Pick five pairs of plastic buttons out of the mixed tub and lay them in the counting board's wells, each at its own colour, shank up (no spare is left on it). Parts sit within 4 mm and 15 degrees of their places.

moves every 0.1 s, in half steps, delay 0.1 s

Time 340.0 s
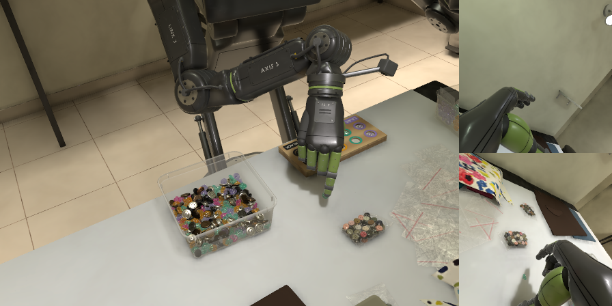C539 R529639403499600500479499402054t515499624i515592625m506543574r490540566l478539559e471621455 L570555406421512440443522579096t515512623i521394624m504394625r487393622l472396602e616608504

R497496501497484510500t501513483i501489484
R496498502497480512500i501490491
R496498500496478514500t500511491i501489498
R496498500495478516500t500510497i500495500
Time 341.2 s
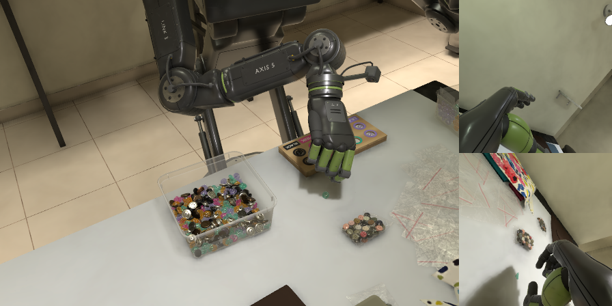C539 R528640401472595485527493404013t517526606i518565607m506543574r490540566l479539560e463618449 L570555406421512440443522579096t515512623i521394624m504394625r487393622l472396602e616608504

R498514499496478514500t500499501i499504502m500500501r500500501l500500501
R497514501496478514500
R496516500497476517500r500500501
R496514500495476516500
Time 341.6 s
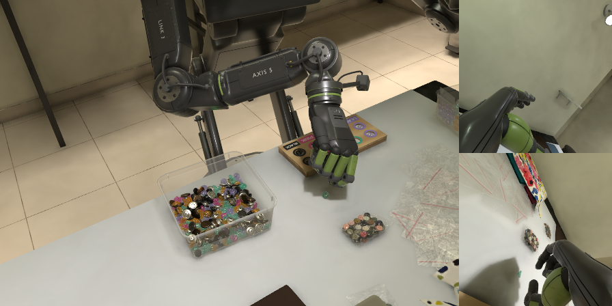C539 R527643400466591478541494409010t517529606i518564607m506544574r490540566l478539559e460617448 L570555406421512440443522579096t515512623i521394624m504394625r487393622l472396602e616608504

R497514501496478514500
R497514501497480512500
R496512500498484511500
R497508501498486508500
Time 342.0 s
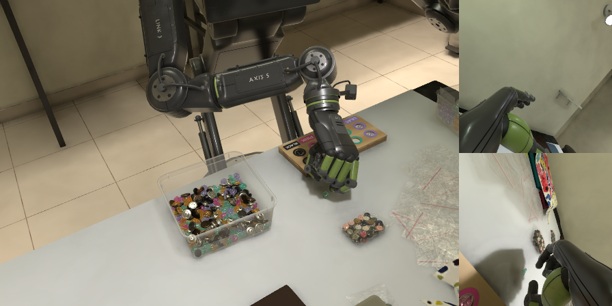C539 R526647400459586468558498419012t517528606i517566608m506543574r490540566l478539560e457616447 L570555406421512440443522579096t515512623i521394624m504394625r487393622l472396602e616608504

R497506501499490506500
R497504501498494503500
hold
hold
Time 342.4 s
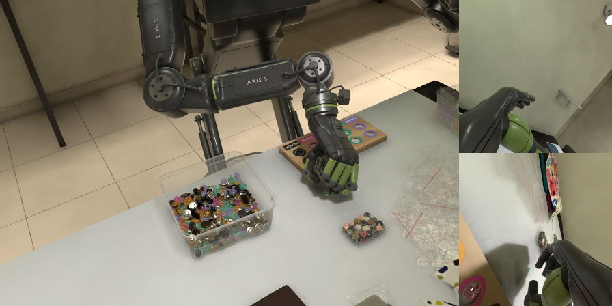C539 R526648400457583464565500424012t517528606i517566608m506543574r490540566l478539560e456616446 L570555406421512440443522579096t515512623i521394624m504394625r487393622l472396602e616608504

R497498501500500500500
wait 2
R499496502
R500500500
R504506498500502500500
R504512498500506500500
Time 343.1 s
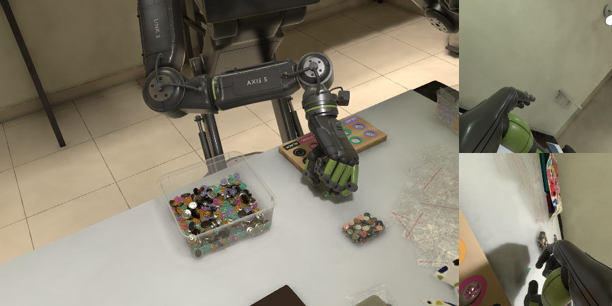C539 R526649399457583464565500424012t517528606i517566608m506543574r490540566l478539560e456616446 L570555406421512440443522579096t515512623i521394624m504394625r487393622l472396602e616608504

R504514498
R503512499500502500500
R500508500
R500504500
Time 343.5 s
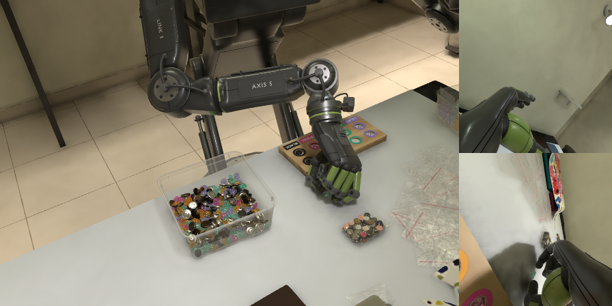C539 R527652399456583465563500422012t517528606i517566608m506543574r490540566l478539560e458617447 L570555406421512440443522579096t515512623i521394624m504394625r487393622l472396602e616608504

hold
hold
R497498501
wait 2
Rt500505500i501495500
hold
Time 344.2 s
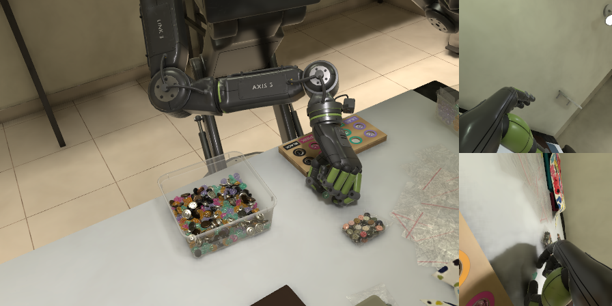C539 R528652399456583465563500422012t517528606i517566608m506543574r490540566l478539560e459617447 L570555406421512440443522579096t515512623i521394624m504394625r487393622l472396602e616608504

Ri500495500
Ri500495500
Rt500501500i500495500
Rt500502500i501495500
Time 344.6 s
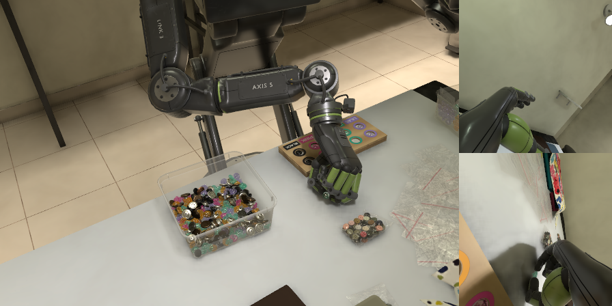C539 R528652399456583465563500422003t517533606i518559608m506543574r490540566l478539560e459617447 L570555406421512440443522579096t515512623i521394624m504394625r487393622l472396602e616608504

Rt500503500
Rt500501499i500499499r500500499l500500499
Rt501502498i501497498m500500497r500500497l500500497
Rl501500497
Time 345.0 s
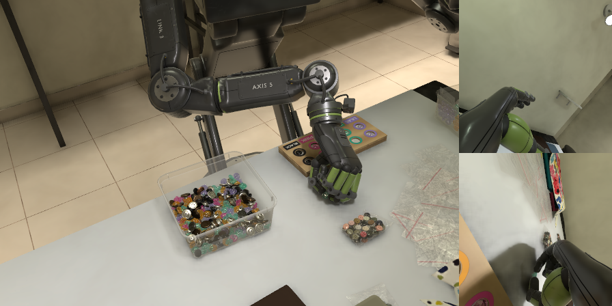C539 R528652399456583465563500422001t517534607i519557608m506543574r490540566l478539560e459617447 L570555406421512440443522579096t515512623i521394624m504394625r487393622l472396602e616608504

Ri500497499m500500497r500500497
Rm500500497r500500497l501501498
Rt500501500m500500497
Rr500501498
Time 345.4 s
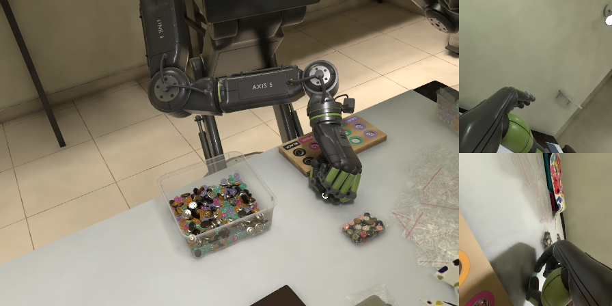C539 R527652399456583465563500422001t518534606i518557608m506543570r490540562l479540556e459617447 L570555406421512440443522579096t515512623i521394624m504394625r487393622l472396602e616608504

R499500502l500500499
hold
hold
hold
Rt500502499
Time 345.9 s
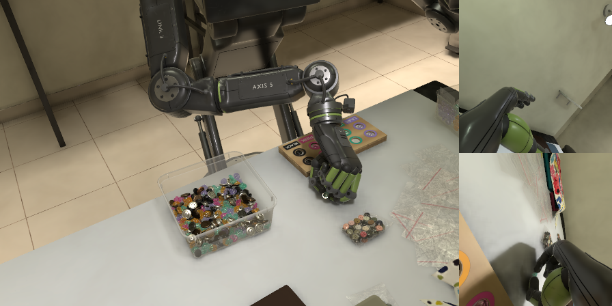C539 R528652399456583465563500422001t518534606i518557608m506543568r490541560l479540555e459617447 L570555406421512440443522579096t515512623i521394624m504394625r487393622l472396602e616608504

R497496501m500501499
R497492501t500503498i501496498m500501498r499501499l500500499
R497486501499502497500t500502499i501497499r499501498
R497482501502506492500r500501499
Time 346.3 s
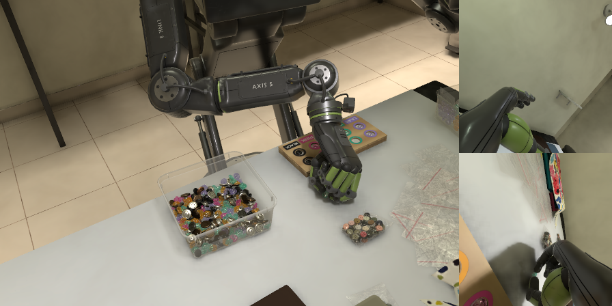C539 R528652399456583465562500422001t518534606i519557608m506544567r490541560l479540554e459617447 L570555406421512440443522579096t515512623i521394624m504394625r487393622l472396602e616608504

R497480501513514478500t500501499m500500501
R497480501522524462500r500500501l501500501e488506505
R497482501526530452500e485512510
R496484502527532451500e485516517
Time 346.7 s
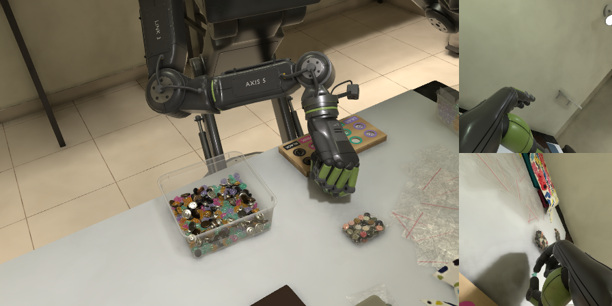C539 R528649399467592477553498416001t518534606i519557608m506544567r490542559l479540554e457617448 L570555406421512440443522579096t515512623i521394624m504394625r487393622l472396602e616608504

R496484502524530456500e487518518
R497486501520524463500
R497492501513514478500
hold
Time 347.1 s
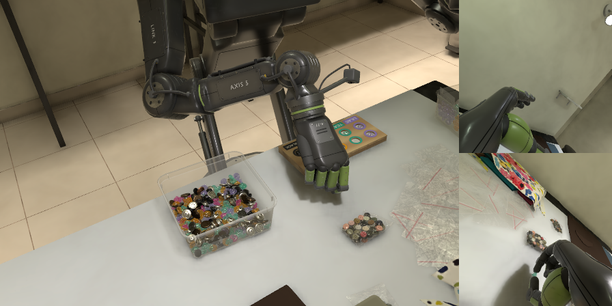C539 R528646400497600498533499406001t518534606i519557608m506544567r490542560l479540555e454621451 L570555406421512440443522579096t515512623i521394624m504394625r487393622l472396602e616608504

hold
hold
R506498510502492497500
R515498523507482492500
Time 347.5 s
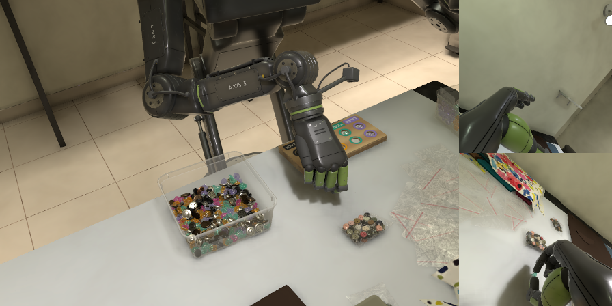C539 R529646400500600501532501405001t518534606i519557608m506544567r490542560l479540555e454622452 L570555406421512440443522579096t515512623i521394624m504394625r487393622l472396602e616608504

R525498536516470489500
R535496546521458484500
R540494554524452479500
R544496559527448479500e501494494
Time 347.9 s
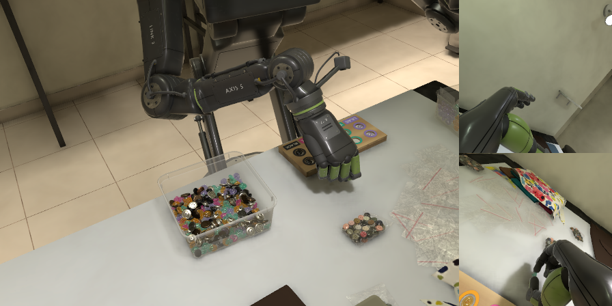C539 R536646409508599514555507417001t518534606i519557608m506544567r490542560l479540555e453622452 L570555406421512440443522579096t515512623i521394624m504394625r487393622l472396602e616608504

R546496560527446479500e500482481
R544494559527448479500e508482479
R542494559527448479500
R539496560527448479500
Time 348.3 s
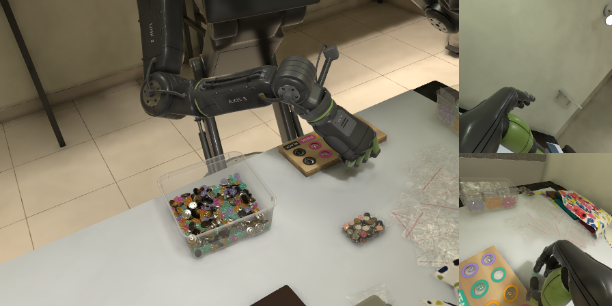C539 R546645422514592537584509446001t518534606i519557608m506544567r490542560l479540555e454619449 L570555406421512440443522579096t515512623i521394624m504394625r487393622l472396602e616608504

R528498556526450480500
R515502553523454481500
R506502541518466485500
R500502528513476489500
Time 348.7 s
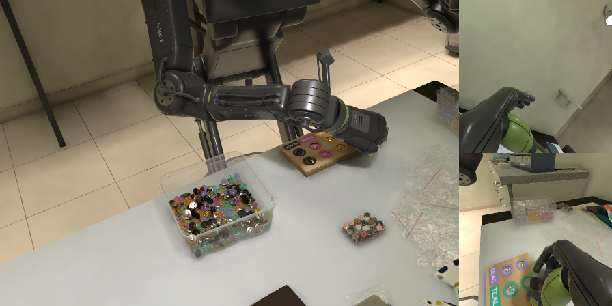C539 R552645435509582557598503480001t518534606i519557608m506544567r490542560l479540555e461619449 L570555406421512440443522579096t515512623i521394624m504394625r487393622l472396602e616608504

R498500515
hold
R499498502500500500500
R497498501
R497500501
R496506502
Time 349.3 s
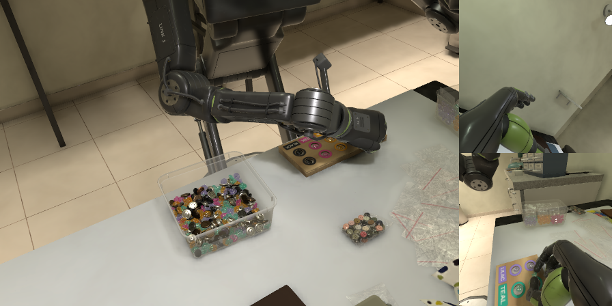C539 R552645437508579561599500488001t518534606i519557608m506544567r490542560l479540555e463619450 L570555406421512440443522579096t515512623i521394624m504394625r487393622l472396602e616608504

R495510504
R494514503
R495516501
R497512501
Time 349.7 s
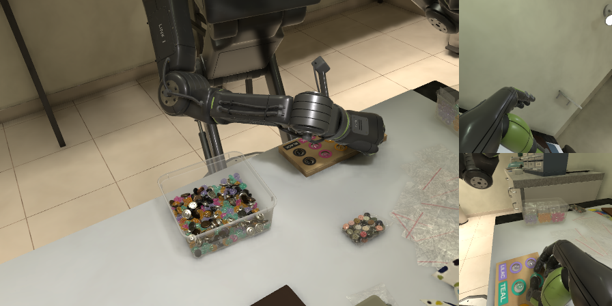C539 R552647438508579561599500488001t518534606i519557608m506544567r490542560l479540555e463620451 L570555406421512440443522579096t515512623i521394624m504394625r487393622l472396602e616608504

R499508502
hold
hold
Rt500501500i500498499
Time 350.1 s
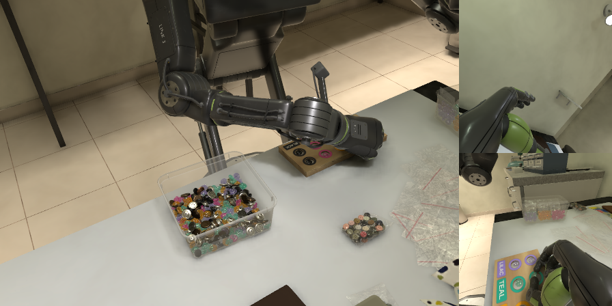C539 R551650438508579561599500488001t518534606i519557608m506544567r490542560l479540555e463621451 L570555406421512440443522579096t515512623i521394624m504394625r487393622l472396602e616608504

Ri500499500
Rt500499500i500501500
Rt500496501i500503500
Rt500494501i500506500
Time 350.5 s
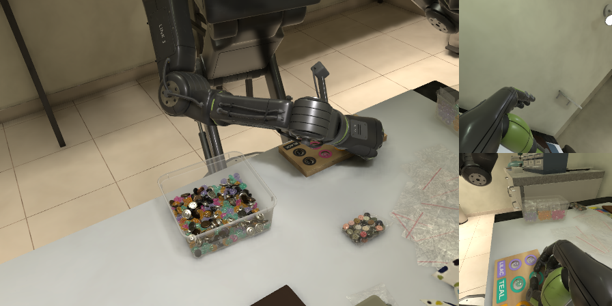C539 R551650438508579561599500488002t518534606i519557608m506544567r490542560l479540555e463621451 L570555406421512440443522579096t515512623i521394624m504394625r487393622l472396602e616608504

Rt500494500i499508500m500499503r500500502l500500502
Rt499494500i498508500m500499505r500498503l500499503
Rm500500505r500498503
Rr500499503l500499502
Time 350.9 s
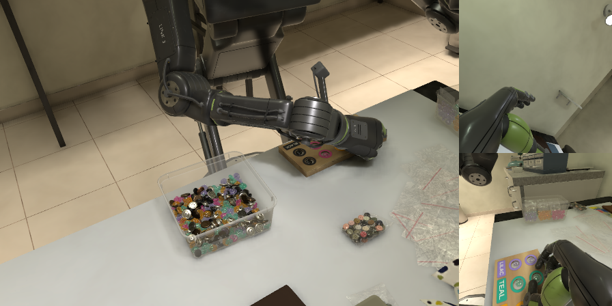C539 R551650438508579561599500488010t518528606i519564608m506544569r490541561l479540556e463621451 L570555406421512440443522579096t515512623i521394624m504394625r487393622l472396602e616608504

Rt499501500i500499500m500500502r500500503l500500502
Rt500506498i501494498m500500499r500501500l501500500
Rt501512496i502489496m500500497r500500497l501501498
R497498501t501513495i502489495r500500497
